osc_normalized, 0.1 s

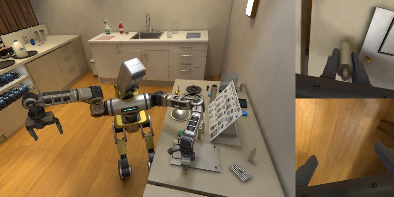R 345 -429 341, 0 0 -100, -10 100 0, 110. L 513 249 67, 0 0 -100, -90 43 0, 23. Base. Camera 1079 -10 941, -83 12 -55, 19 98 -8

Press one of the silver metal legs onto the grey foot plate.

[0.000, 0.000, 0.000, 0.000, 0.000, 0.000, -1.00, -0.003, 0.006, 0.058, 0.000, 0.000, 0.000, 1.00, 0.000, 0.000, 0.000]
